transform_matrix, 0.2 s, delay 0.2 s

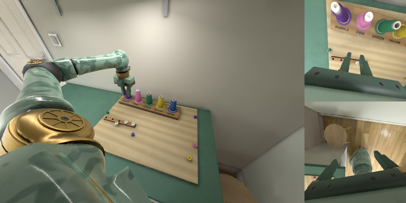R 388 -326 220, -1 0 -100, -65 -76 1, 110. L 382 569 166, 1 1 -100, 44 -90 0, 26. Base. Head 48 39. Camera 139 64 546, 52 58 -63, 74 -67 0
right matrix: 0.762 -0.648 -0.006 0.388 -0.648 -0.762 -0.003 -0.326 -0.002 0.006 -1.000 0.220; gripper: 0.110
left matrix: 0.899 0.438 0.010 0.382 0.437 -0.899 0.010 0.569 0.014 -0.005 -1.000 0.166; gripper: 0.026
base: 0.000 0.000 0.000
head: 0.839 0.683

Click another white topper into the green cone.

right matrix: 0.762 -0.647 -0.005 0.388 -0.647 -0.762 -0.003 -0.326 -0.002 0.006 -1.000 0.220
left matrix: 0.899 0.438 0.006 0.300 0.438 -0.899 0.000 0.539 0.005 0.003 -1.000 0.144
head: 0.837 0.684
